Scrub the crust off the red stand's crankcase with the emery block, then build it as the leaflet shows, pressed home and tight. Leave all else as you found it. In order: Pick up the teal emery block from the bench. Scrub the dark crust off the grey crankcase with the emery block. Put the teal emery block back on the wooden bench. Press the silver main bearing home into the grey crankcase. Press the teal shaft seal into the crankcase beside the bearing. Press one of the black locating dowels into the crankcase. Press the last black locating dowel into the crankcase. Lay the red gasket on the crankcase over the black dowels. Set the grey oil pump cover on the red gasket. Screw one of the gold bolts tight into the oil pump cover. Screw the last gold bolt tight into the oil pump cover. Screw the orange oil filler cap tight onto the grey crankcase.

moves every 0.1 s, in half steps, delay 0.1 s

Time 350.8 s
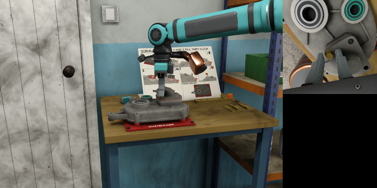C515 R519564484500600500512500599023

R568428549502398501500
R593442568502380501500
R609472581500372500500
R615492589502368501509
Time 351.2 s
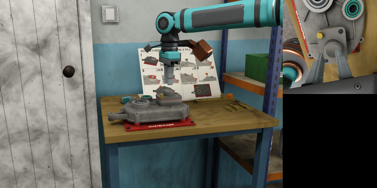C515 R528555491500600500466500594023

R619508590502366501500
R621518591502366501500
R621526591503366499500
R621532591503366499500
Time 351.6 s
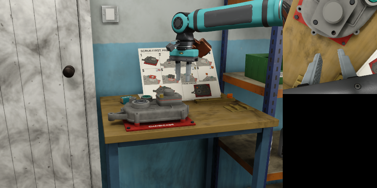C515 R547557507499600499410500543032

R619534590504366499500
R619536590504366501500
R617538590502366501500
R617538590502366501500
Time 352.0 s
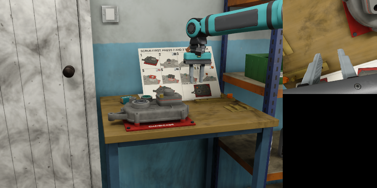C515 R562561519500600499401499484032

R617538590503366499500
R618540588503366499500
R616542587502366501500
R614544586502368501500
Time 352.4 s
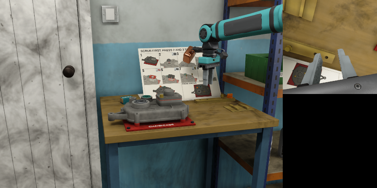C515 R579567532500600500434500425032

R611544583502370501500
R601544576502380501500
R586542564503396499500
R559538544501426498500
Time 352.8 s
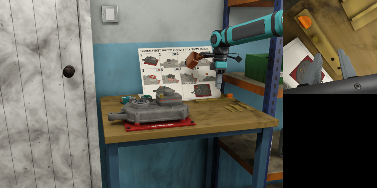C515 R595574545499600500494500400032

R536530525501452498500
hold
hold
hold
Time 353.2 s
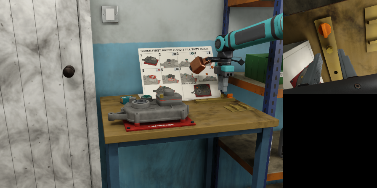C515 R601579550500600500521500402032

R501498498
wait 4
R497496497
R496496494
hold
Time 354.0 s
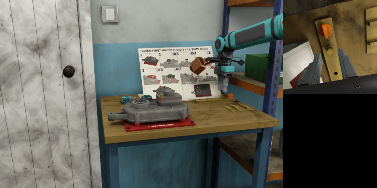C515 R601579550500600500521500402032

hold
R499498497
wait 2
R501506498500504500500
R503514499500506500500
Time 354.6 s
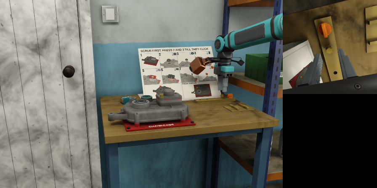C515 R600579550500600500521500402032

R502524501
R502528501502506501500
R500528500
R501524498
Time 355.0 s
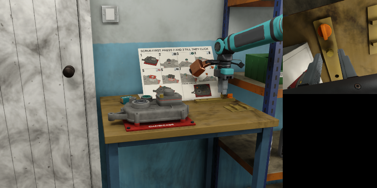C515 R601583550500600500518500402032

hold
R501506498500500500500
hold
hold
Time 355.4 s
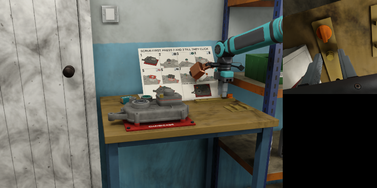C515 R601586550500600500518500402032

R499498497
hold
R499498497500500500468
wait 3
R501496498
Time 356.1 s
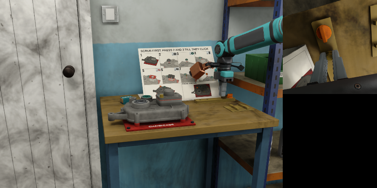C515 R601586550500600500518500402011

R501486498
R499474497500498500500
R493462491500494500500
R481454483500484500500
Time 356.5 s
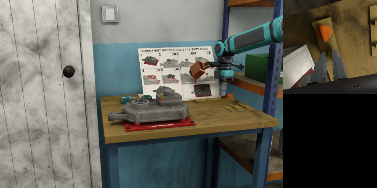C515 R601583550500600500519500402011

R456450463500470500500
R432446446500456500500
R410444430500444500500
R397442419500438500500
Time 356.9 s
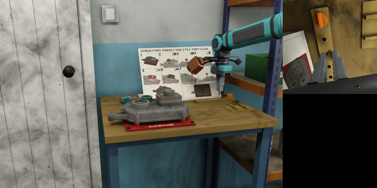C515 R594577545500600500533500406011

R390444415500434500500
R386446414500432500500
R384450413499432502500
R385450411499432502500
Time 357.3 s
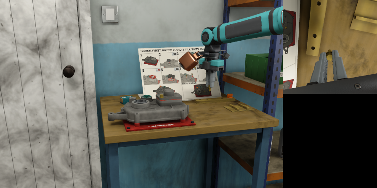C515 R578569533501600500562500422011

R385452411499432502500
R386452409499432502500
R385456411500432500500
R383458410500432500500
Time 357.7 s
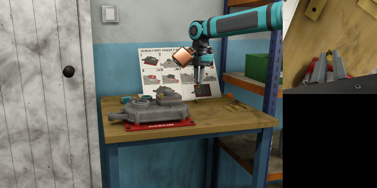C515 R559561518500600500588500452011

R383462410500432500500
R385470411499434502500
R397482419497440501500
R414496432497448501500
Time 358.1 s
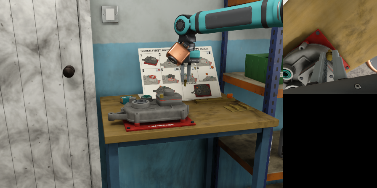C515 R542557505500600501599500485011

R440512454500462500500
R465520473500474500500
R486518487
hold
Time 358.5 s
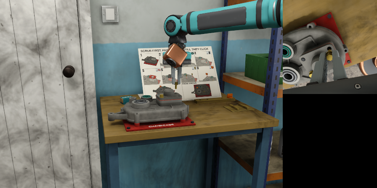C515 R535558499500600500600500501011

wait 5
R504498501
hold
hold
R503504499
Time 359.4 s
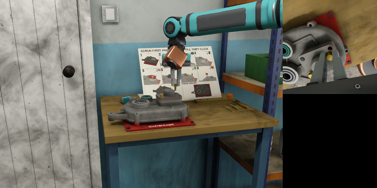C515 R535560499500600500600500503011

R503512499
R503518499
R503520499
R501520498
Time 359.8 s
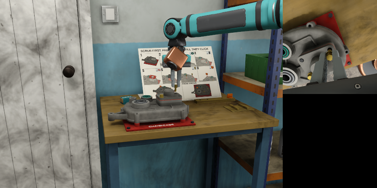C515 R535562499500600500600500503011

R501520498
R501518498
R503516499
R503510499
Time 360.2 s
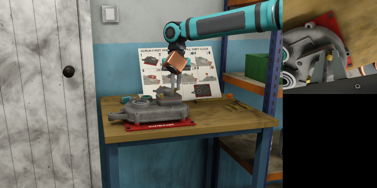C515 R535565499500600500600500503011

hold
hold
hold
R503502499499546502500
R503502499499594502500
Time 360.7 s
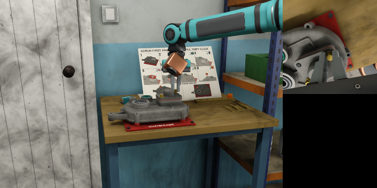C515 R535566499500600500600500503011

R503502499499636502500
R503502499500654500500
R503502499500660500500
R503502499499662502500
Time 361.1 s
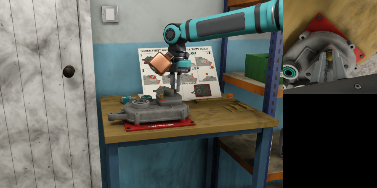C515 R535566499500600500587500451011

R503500499499662502500
R503500499499662502500
R503500499500662500500
R503500499500664500500
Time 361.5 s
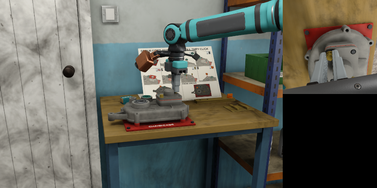C515 R535566499500600500523500403011

R503500499500664500500
R503500499500664500500
R502500501498662499500
R502500501498662499500
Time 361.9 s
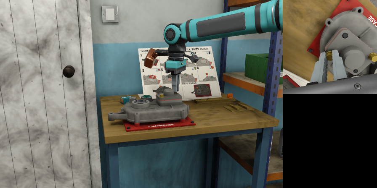C515 R535566499500600500443500418011

R502500501498662499500
R502500501500664500500
R502500501500664500500
R503500499500664500500
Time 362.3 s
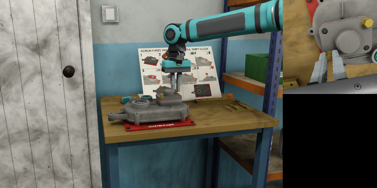C515 R535566499500600500401500487011

R503500499498664499500
R503500499498664499500
R503500499498662499500
R503500499498662499500
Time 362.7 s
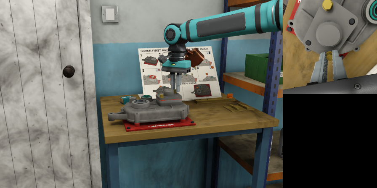C515 R535566499500600500424500565011

R503500499498662499500
R503500499497660501500
R503500499497640501500
R503500499497614501500
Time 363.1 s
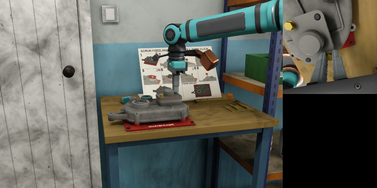C515 R535566499500600501507499600011

R503500499497576501500
hold
hold
hold
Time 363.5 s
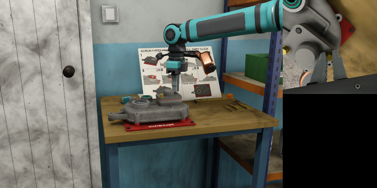C515 R535566499500600500545500589011

R503500499500502500500
hold
hold
R503500499500500500510
hold
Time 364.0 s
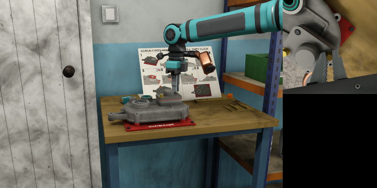C515 R535566499500600500548500588011

hold
R503498499
R503498499500492500500
R503498499500454500500
